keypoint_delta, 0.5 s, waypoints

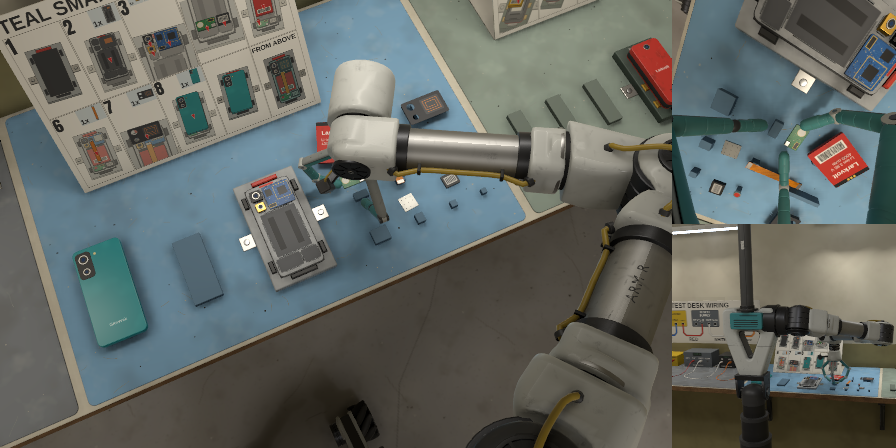R 27 1002 436, 0 100 0, -40 0 92, 48, tips 0 -30 168, 26 15 168, -26 15 168. Base. Camera 993, -1 93 36, 100 1 0

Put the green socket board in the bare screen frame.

R500510501497500504501500496t500500500i500501500m500499500 B500500500
